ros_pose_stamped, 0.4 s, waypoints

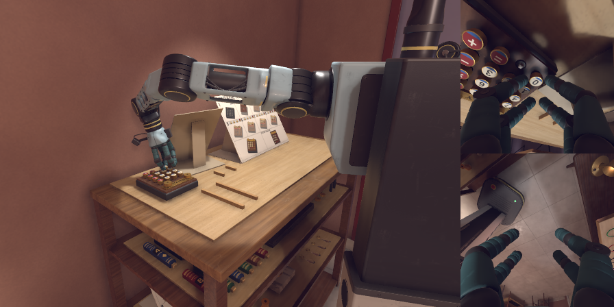R 382 -237 218, -12 -9 -99, 58 -81 0, 49, tips 19 -32 131, 19 32 131, -19 32 131, -19 -32 131. L 242 656 66, 8 -29 -95, 97 23 1, 22, tips 19 18 131, 19 -20 131, -19 -10 130, -19 10 130. Base. Camera -598 250 418, 92 20 -33, 21 -98 0
right_pose: {position: {x: 0.3815, y: -0.2371, z: 0.2183}, orientation: {x: 0.950, y: 0.303, z: -0.072, w: 0.025}}
right_gripper: {position: 0.0485}
right_thumb: {thumb_x: 0.0186, thumb_y: -0.0324, thumb_z: 0.1307}
right_index: {index_x: 0.0186, index_y: 0.0323, index_z: 0.1313}
right_middle: {middle_x: -0.0186, middle_y: 0.0318, middle_z: 0.1311}
right_ring: {ring_x: -0.0186, ring_y: -0.0315, ring_z: 0.1307}
left_pose: {position: {x: 0.2423, y: 0.6558, z: 0.0661}, orientation: {x: 0.613, y: 0.776, z: -0.091, w: 0.121}}
left_gripper: {position: 0.0221}
left_thumb: {thumb_x: 0.0187, thumb_y: 0.0179, thumb_z: 0.1307}
left_index: {index_x: 0.0186, index_y: -0.0204, index_z: 0.1307}
left_middle: {middle_x: -0.0186, middle_y: -0.0098, middle_z: 0.1302}
left_ring: {ring_x: -0.0186, ring_y: 0.0104, ring_z: 0.1301}
base: {forward: 0.0000, left: 0.0000, turn_left: 0.000}

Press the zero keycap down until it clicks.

right_pose: {position: {x: 0.3810, y: -0.2375, z: 0.2185}, orientation: {x: 0.950, y: 0.303, z: -0.071, w: 0.025}}
right_gripper: {position: 0.0481}
right_index: {index_x: 0.0186, index_y: 0.0324, index_z: 0.1312}
right_middle: {middle_x: -0.0186, middle_y: 0.0319, middle_z: 0.1310}
right_ring: {ring_x: -0.0186, ring_y: -0.0323, ring_z: 0.1307}
left_pose: {position: {x: 0.2508, y: 0.6571, z: 0.0825}, orientation: {x: 0.616, y: 0.773, z: -0.095, w: 0.121}}
left_gripper: {position: 0.0272}
left_thumb: {thumb_x: 0.0187, thumb_y: 0.0219, thumb_z: 0.1307}
left_index: {index_x: 0.0186, index_y: -0.0215, index_z: 0.1308}
left_middle: {middle_x: -0.0186, middle_y: -0.0218, middle_z: 0.1312}
left_ring: {ring_x: -0.0186, ring_y: 0.0214, ring_z: 0.1311}
base: {forward: 0.0006, left: -0.0002, turn_left: 0.000}
